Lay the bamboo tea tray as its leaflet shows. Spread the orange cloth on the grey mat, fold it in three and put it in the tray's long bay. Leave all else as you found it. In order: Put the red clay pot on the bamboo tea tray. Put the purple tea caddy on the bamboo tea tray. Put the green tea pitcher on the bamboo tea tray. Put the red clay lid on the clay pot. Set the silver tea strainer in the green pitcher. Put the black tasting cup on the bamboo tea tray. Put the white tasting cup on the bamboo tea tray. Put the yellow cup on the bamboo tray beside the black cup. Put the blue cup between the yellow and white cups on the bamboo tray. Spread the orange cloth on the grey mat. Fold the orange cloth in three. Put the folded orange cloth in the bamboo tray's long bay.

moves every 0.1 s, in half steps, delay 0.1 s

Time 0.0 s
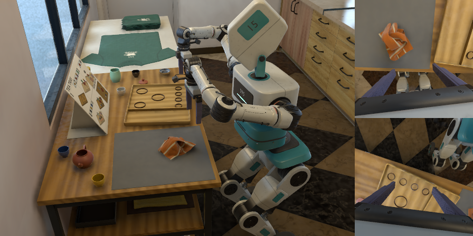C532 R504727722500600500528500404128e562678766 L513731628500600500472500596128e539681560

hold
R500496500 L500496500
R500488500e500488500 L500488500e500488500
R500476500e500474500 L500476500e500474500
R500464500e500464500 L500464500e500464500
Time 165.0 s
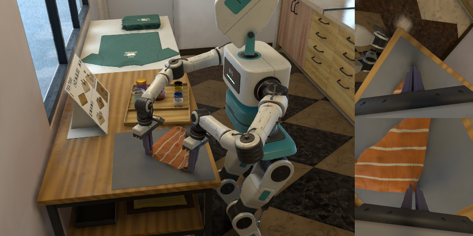C532 R459760594502600503441504420007e491682659 L507756560484599499439489422002e554681496

R497468501 L500470500
R499460502 L500462500
R500458500500500500497 L500458500
R500460500500500500504 L500460500
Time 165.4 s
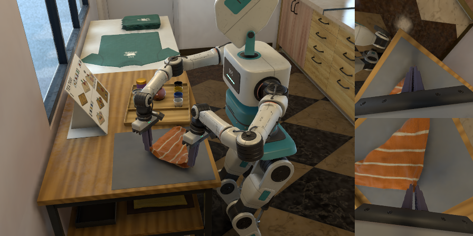C532 R459753595502600503441503420002e491679660 L507749560484599499439489422002e554678495

R500466500500500500504 L500466500
R500476500 L500476500
R500484500 L500486500
hold
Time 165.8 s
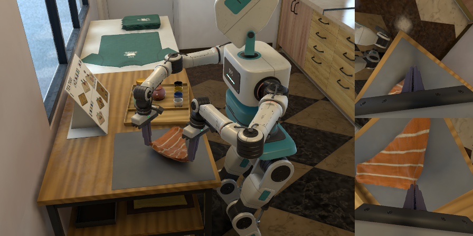C532 R459746595502600503440503420002e490676660 L507743560484599499439489422002e554675495

L500498500
hold
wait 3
R500496500 L498496499
R500488500 L498490499
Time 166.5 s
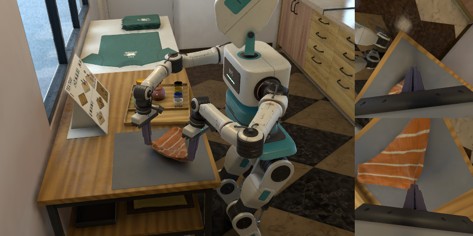C532 R459745595502600503440503420002e490675660 L507742560484599499439489422002e554675495

R497478501500502500500 L491480501499502502500
R491470505497506501500 L483470499497504501500
R485458511494510504500 L471460501495508502500
R481450514493512506500 L459452500492512503500
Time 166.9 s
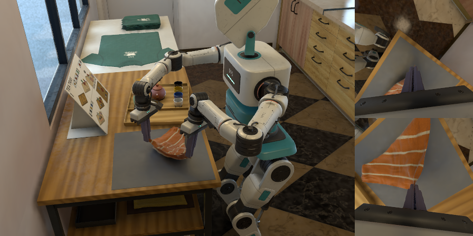C532 R458740595501600501438502421002e490673661 L504737560484599498437488423002e553673496

R475440518492516510500 L444442501491516505500
R467432521489520511500 L431436500491518507500e464460529
R462428525488524513500 L422434500488520508500
R460430529488526514500 L415432502487524510500
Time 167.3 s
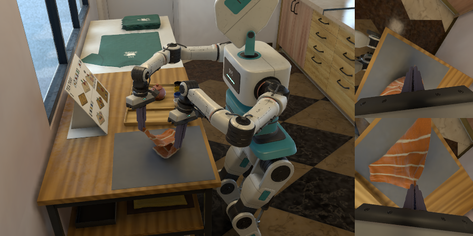C532 R451726599494600494428491431002e489667669 L491724560479598493429480433002e546667500

R457430530488526514500 L411434500489526511500
R457432530489528515500 L409436500488524513500
R457436530489528517500 L409440500488524513500
R457440532491528518500 L409442501488526514500
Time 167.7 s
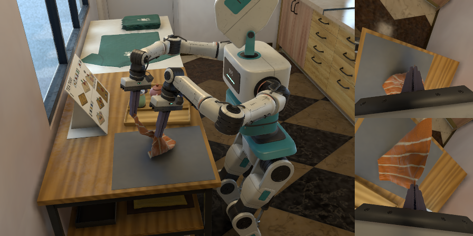C532 R442711606480597488418477448002e489660679 L471709559471595489420470449002e538660508

R456442534491528518500 L406446502489526515500
R456446534492526519500 L406450502491526516500
R456450534494526519500 L406452502491526516500
R456452534494528519500 L407454505491526516500
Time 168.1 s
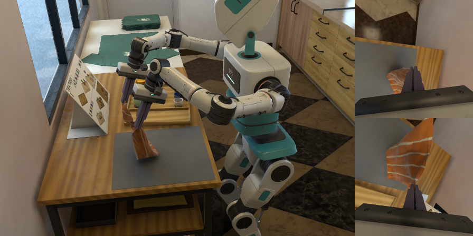C532 R432698613464593487413462468002e490655686 L451698560460591489415459468002e532656516

R461458532496526520500 L416458504494524515500
R465462527497522518500 L427464505494520515500
R471468523498518514500 L441472502495516513500
R477476519498514510500 L454478503496514509500
